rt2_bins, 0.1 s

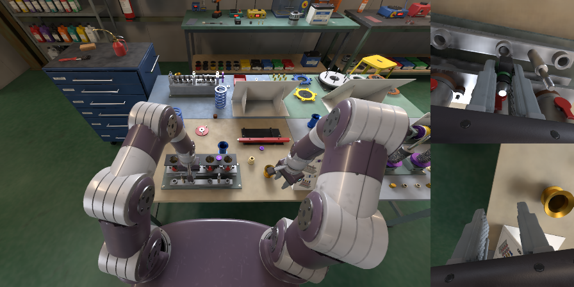R 327 -289 937, 0 0 -100, 91 41 0, 38. L 401 117 862, 0 0 -100, 0 100 0, 20. Base. Head 0 52. Camera 17 -1 1604, 61 0 -79, 0 -100 0

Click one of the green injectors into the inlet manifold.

0 128 128 128 128 128 128 153 127 128 126 128 128 128 254 128 128 128 128 128
